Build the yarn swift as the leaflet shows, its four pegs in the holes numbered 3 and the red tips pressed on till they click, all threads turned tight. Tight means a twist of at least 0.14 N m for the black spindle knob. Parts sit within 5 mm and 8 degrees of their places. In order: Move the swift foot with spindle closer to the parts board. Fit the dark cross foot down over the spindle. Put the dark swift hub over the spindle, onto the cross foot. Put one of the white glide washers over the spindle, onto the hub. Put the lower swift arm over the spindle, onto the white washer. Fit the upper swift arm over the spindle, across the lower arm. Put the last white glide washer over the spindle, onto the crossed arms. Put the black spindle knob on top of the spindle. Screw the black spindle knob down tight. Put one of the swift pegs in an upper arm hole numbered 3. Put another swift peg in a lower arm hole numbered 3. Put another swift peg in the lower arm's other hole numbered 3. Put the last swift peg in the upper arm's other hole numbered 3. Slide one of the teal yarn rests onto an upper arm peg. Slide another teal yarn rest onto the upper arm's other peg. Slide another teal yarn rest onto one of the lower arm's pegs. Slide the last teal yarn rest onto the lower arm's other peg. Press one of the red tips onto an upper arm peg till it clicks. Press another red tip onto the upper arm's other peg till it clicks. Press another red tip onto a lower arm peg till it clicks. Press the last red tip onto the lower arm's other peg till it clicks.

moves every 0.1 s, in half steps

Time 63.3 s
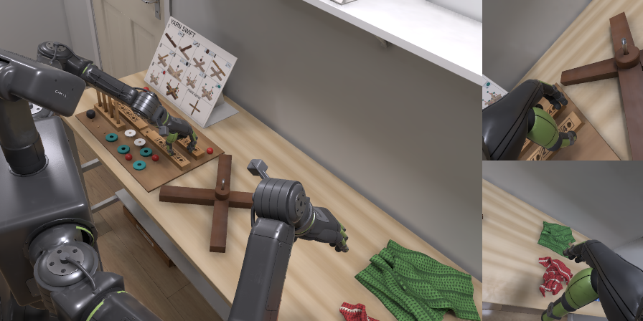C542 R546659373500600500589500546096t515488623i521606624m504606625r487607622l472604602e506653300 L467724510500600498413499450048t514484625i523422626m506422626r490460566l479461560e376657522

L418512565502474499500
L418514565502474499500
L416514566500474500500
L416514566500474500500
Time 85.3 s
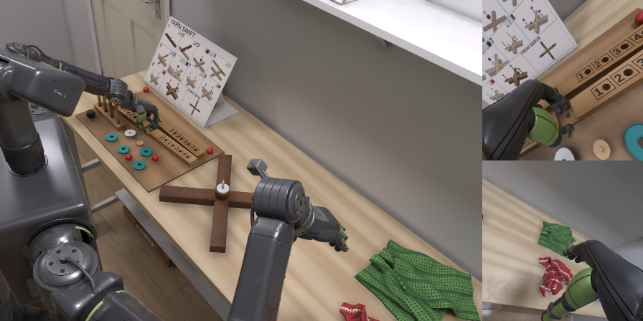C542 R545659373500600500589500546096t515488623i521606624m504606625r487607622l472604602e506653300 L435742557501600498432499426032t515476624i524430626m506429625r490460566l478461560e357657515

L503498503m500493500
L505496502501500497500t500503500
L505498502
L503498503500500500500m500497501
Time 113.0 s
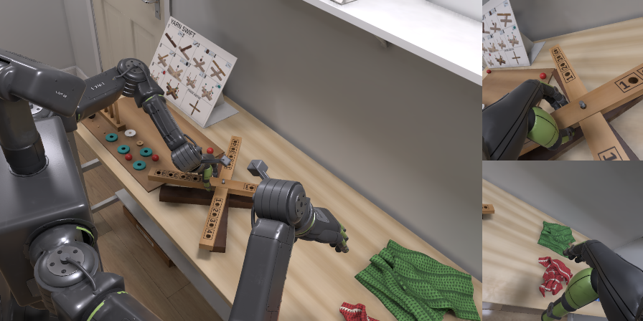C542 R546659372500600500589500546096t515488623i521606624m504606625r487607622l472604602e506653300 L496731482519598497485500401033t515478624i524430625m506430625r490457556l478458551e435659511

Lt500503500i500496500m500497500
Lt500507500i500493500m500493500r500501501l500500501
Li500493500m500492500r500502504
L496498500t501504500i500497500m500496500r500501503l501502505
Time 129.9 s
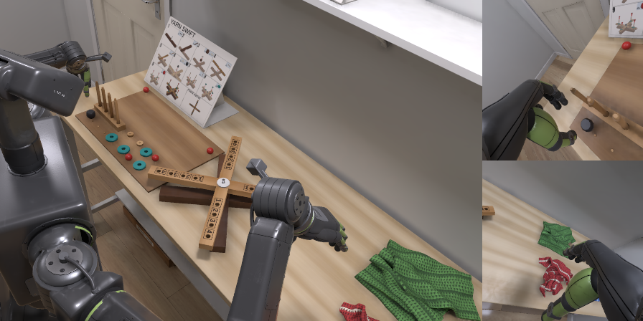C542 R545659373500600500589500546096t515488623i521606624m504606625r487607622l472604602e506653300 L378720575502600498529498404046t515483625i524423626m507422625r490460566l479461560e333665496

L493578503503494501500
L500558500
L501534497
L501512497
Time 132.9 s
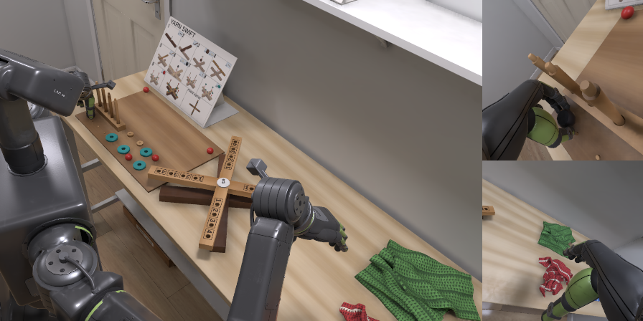C542 R545659373500600500589500546096t515488623i521606624m504606625r487607622l472604602e506653300 L378744575502600499532498405027t515475625i524434626m506433625r490460565l479461559e337666500

Lt502479494r500500497
Lt502479494i498512497m500510497r500500497l501499497
Lm500510497
Lr500500497
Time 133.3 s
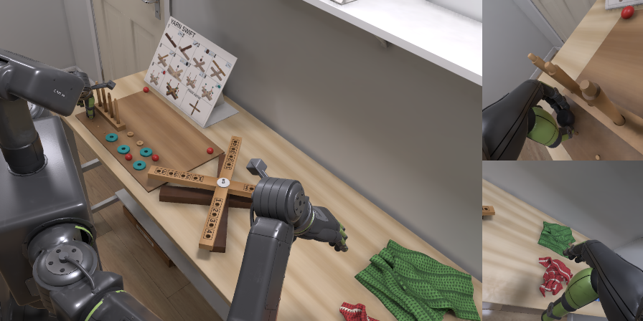C542 R545659373500600500589500546096t515488623i521606624m504606625r487607622l472604602e506653300 L378745575502600499532498405026t515474624i524434626m506433625r490460561l479460555e337666500

Lr500500497l500500498
hold
L501498497r500499497l500500498
L503498497
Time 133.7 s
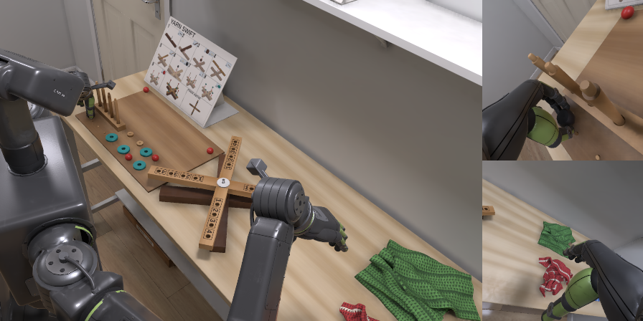C542 R545659373500600500589500546096t515488623i521606624m504606625r487607622l472604602e506653300 L378745575502600499532498405026t515474624i524434626m506433625r491460558l479460553e337666500

hold
Lr499499499l500499499
hold
hold
L501480497r500499499l500499499
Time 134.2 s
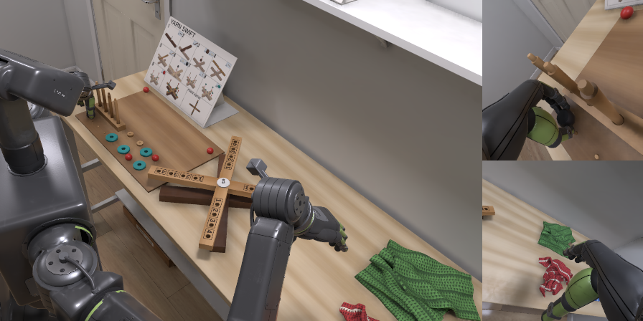C542 R545659373500600500589500546096t515488623i521606624m504606625r487607622l472604602e506653300 L378744575502600499532498405026t515474624i524434626m506433625r490458557l479459552e337666500

L503458497
L506434493
L511414490
L519400484500502500500e487500486
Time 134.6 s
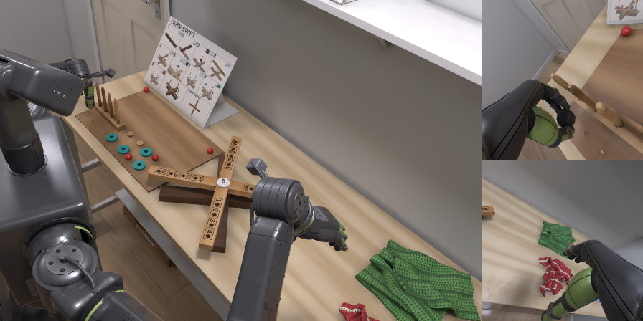C542 R545659373500600500589500546096t515488623i521606624m504606625r487607622l472604602e506653300 L380732574502600499532499405026t515474624i524434626m506433625r490458556l478458551e334665498

L527398478e491500491
L534398473498504501500e501494502
L541402470498504501500e506494508
L556418459
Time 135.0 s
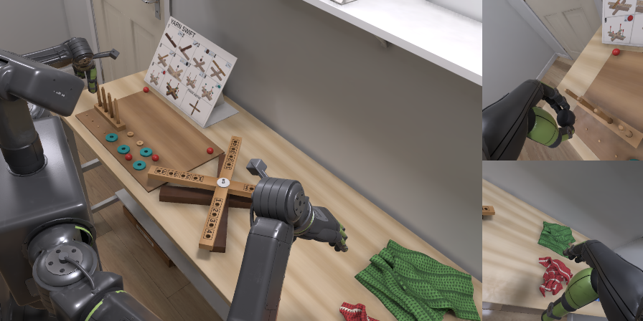C542 R545659373500600500589500546096t515488623i521606624m504606625r487607622l472604602e506653300 L386710569501600499529499404026t515474624i524434626m506433625r490458556l478458551e334665497

L569432450500504500500
L579452443500508500500
L586470438500510500500
L589484435500510500500
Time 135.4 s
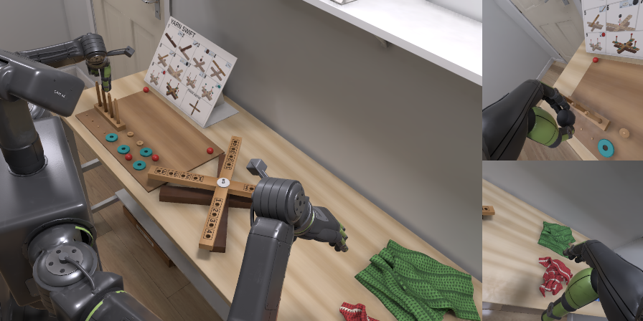C542 R545659373500600500589500546096t515488623i521606624m504606625r487607622l472604602e506653300 L402699558501600500524499403026t515474624i524434626m506433625r490458556l478458551e339662503

L589494435500508500500
L589498435498508501500
L591498434498508501500
L589498435500508500500
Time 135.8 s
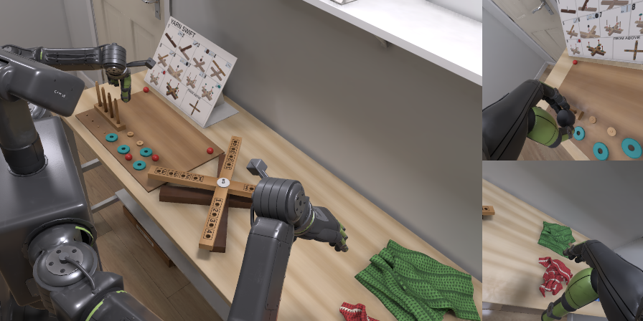C542 R545659373500600500589500546096t515488623i521606624m504606625r487607622l472604602e506653300 L423699542500600500518500402026t515474624i524434626m506433625r490458556l478458551e350657511

L589498435499508498500
L591498434499508498500
L588498433500508500500e595470533
L586498434500510500500e599464527
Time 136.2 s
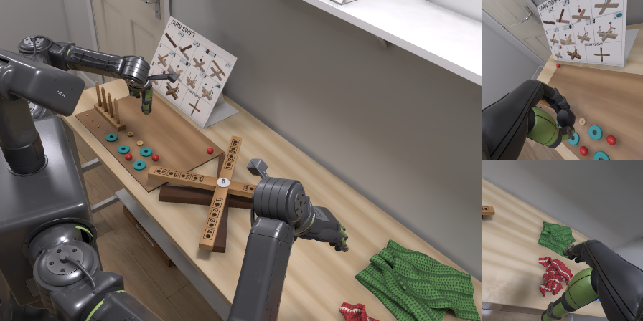C542 R546659373500600500589500546096t515488623i521606624m504606625r487607622l472604602e506653300 L443699528500600500512500401026t515474624i524434626m506433625r490458556l478458551e369652520

L586496434499508498500e604468520
L586498434499508498500
L587498431500510500500
L586502434498510501500
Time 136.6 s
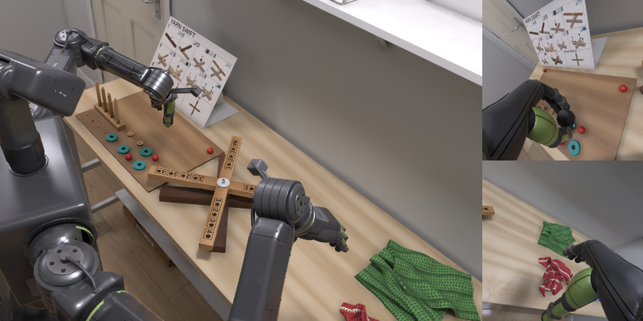C542 R546659373500600500589500546096t515488623i521606624m504606625r487607622l472604602e506653300 L462699514500600500505500400026t515474624i524434626m506433625r490458556l478458551e393646523

L584510434497510499500e609484487
L586516434499508498500e609474478
L582520435500506500500e607478470
L581526436500506500500t501480494r500499500e601496466
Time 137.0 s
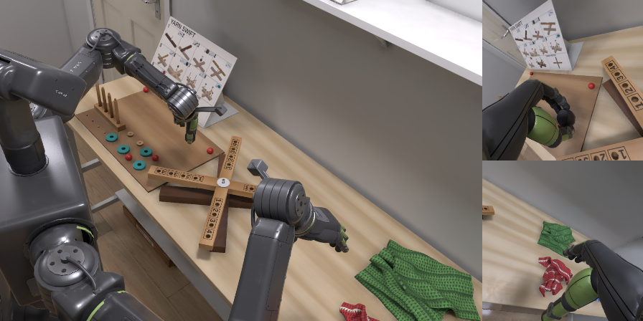C542 R546659373500600500589500546096t515488623i521606624m504606625r487607622l472604602e506653300 L480703500499600499500499400026t515474624i524434626m506433625r490458556l478458551e417642519

L579532437499508498500e598510459
L578538440499508498500
L574540441499508498500
L568540446499506498500
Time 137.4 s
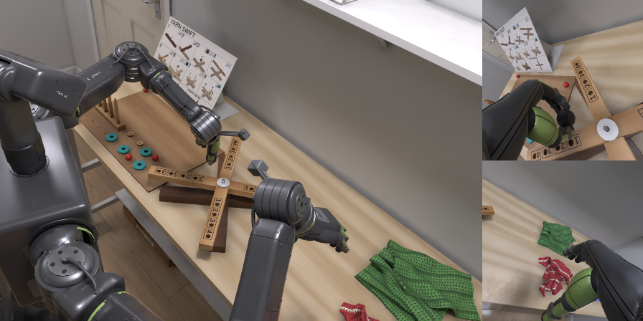C542 R546659372500600500589500546096t515488623i521606624m504606625r487607622l472604602e506653300 L497711488499600499495499400026t515474624i524434626m506433625r490457556l478458551e436646509

L561536452499506498500
L545526464
L528516476500504500500
L512506488
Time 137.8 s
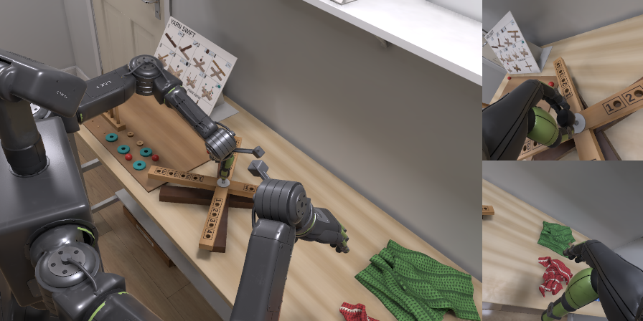C542 R546659372500600500589500546096t515488623i521606624m504606625r487607622l472604602e506653300 L506717481499600499492499400026t515474624i524434626m506433625r490457556l478458551e447650501

L501500497
hold
hold
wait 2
L496498502
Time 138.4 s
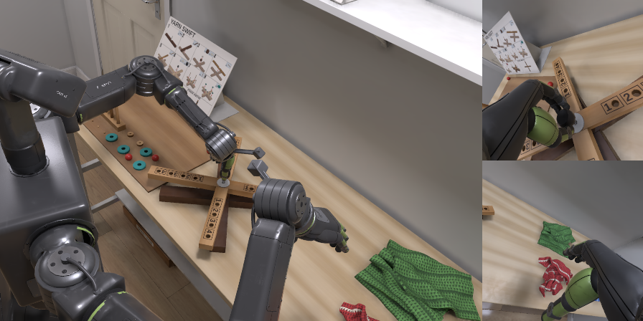C542 R546659372500600500589500546096t515488623i521606624m504606625r487607622l472604602e506653300 L507717480499600499492499400026t515474624i524434626m506433625r490457556l478458551e448651501

L495498504
hold
hold
L496498500
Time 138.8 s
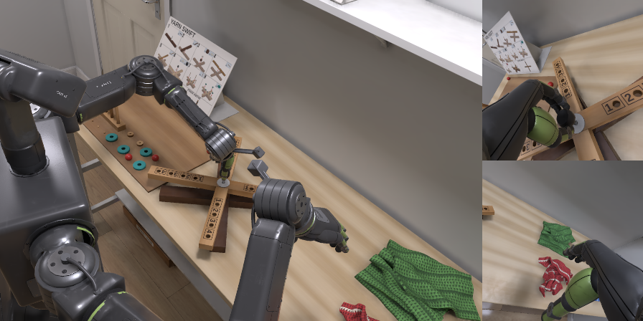C542 R546659372500600500589500546096t515488623i521606624m504606625r487607622l472604602e506653300 L507717481499600499492499400026t515474624i524434626m506433625r490457556l478458551e447651501

hold
L496500500
L494504501e500498500
L494508501e500500500
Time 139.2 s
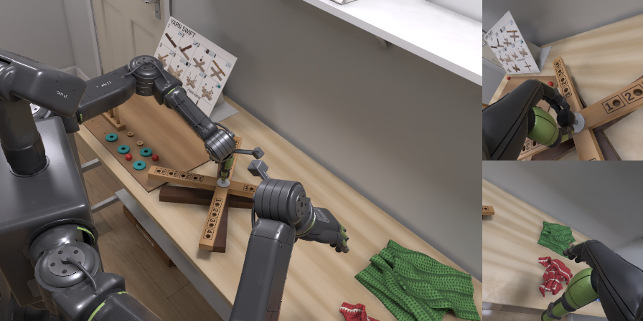C542 R546659372500600500589500546096t515488623i521606624m504606625r487607622l472604602e506653300 L506718481499600499492499400026t515474624i524434626m506433625r490457556l478458551e447651501

L496510502e500502500
L496512502
L498508501
L497510499
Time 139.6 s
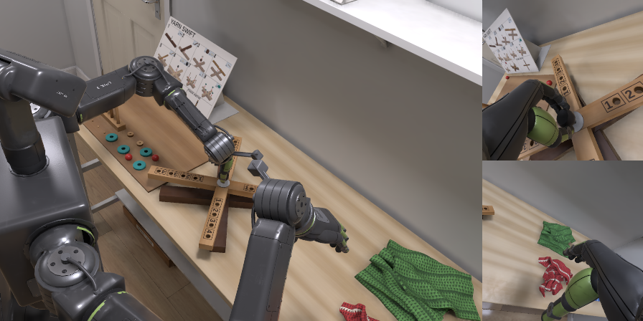C542 R546659372500600500589500546096t515488623i521606624m504606625r487607622l472604602e506653300 L506720481499600499492499400026t515474624i524434626m506433625r490457556l478458551e447651501

L497510499
L496508502
L497502503501498497500
L496498502500500500500
